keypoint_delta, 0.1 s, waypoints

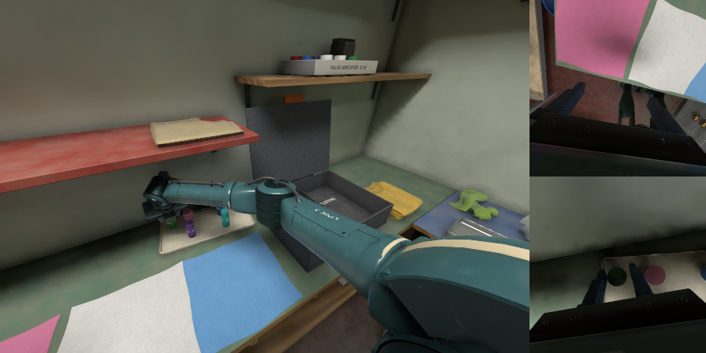R -326 442 499, -31 82 48, 84 -1 55, 40. L -390 286 15, 0 100 0, 84 0 55, 110. Base. Head -33 30. Camera 496, 0 50 87, 100 0 0

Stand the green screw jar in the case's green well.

R500500501510499504491500492 B500500500 E500501
